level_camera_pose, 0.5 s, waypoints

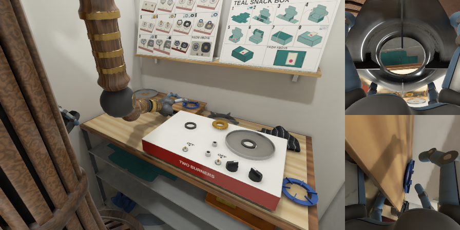R 50 489 1045, 75 30 59, 60 -68 -42, 108, tips 0 -64 179, 64 0 179, 0 64 179, -64 0 179. L -562 415 666, 12 98 13, -99 12 -5, 195, tips 0 126 167, 127 0 167, 0 -127 167, -127 0 167. Base. Camera 1362, -1 47 88, 100 1 0
R512622511575530559560432458108t500500500i500500500m500500500r500500500 L359604417512598513401512495195t500500500i500500500m500500500r500500500 B500500500

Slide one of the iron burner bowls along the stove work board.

R512623511575530559560432458096t500506500i491500499m500491499r509500499 L359604417512598513401513495195t495458511i434500513m500567512r563499512
